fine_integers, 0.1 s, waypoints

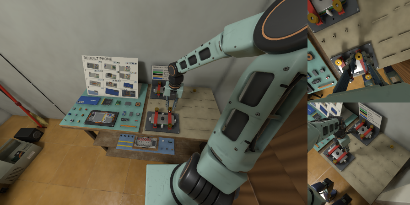R 439 25 90, 0 0 -100, -22 -98 0, 25. Base. Head 0 49. Camera -2 135 639, 66 0 -75, 0 -100 0
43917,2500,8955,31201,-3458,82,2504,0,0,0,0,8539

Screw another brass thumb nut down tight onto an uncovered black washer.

43913,2491,8265,31203,-3554,48,20,40,-79,8,0,8505
